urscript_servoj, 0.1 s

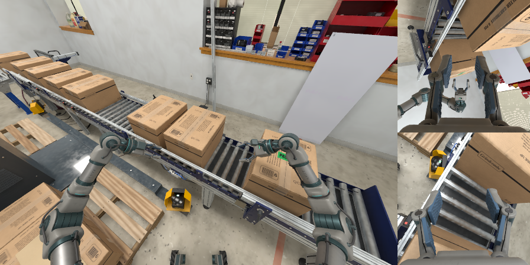R joints 73 49 -36 94 -83 83 -61, 592 -214 972, 28 66 -70, 93 0 37, 67. L joints 75 50 -39 94 -82 82 -60, 591 216 975, 27 -67 -69, 93 0 36, 36. Torso joints 223. Base. Head 0 44. Camera 176 6 1527, 71 0 -70, 0 -100 0
servoj([1.2663, 0.8528, -0.6228, 1.6430, -1.4488, 1.4561, -1.0563]) # right
rq_move(77) # right
servoj([1.3083, 0.8641, -0.6786, 1.6442, -1.4244, 1.4323, -1.0439]) # left
rq_move(159) # left
set_torso([0.223])
set_base([0.000, 0.000, 0.0000])
set_head([0.0015, 0.7695])

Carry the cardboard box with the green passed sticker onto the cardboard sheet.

servoj([1.2670, 0.8529, -0.6230, 1.6467, -1.4491, 1.4564, -1.0531]) # right
servoj([1.3059, 0.8682, -0.6765, 1.6497, -1.4242, 1.4299, -1.0423]) # left
set_base([0.028, -0.043, -0.1216])
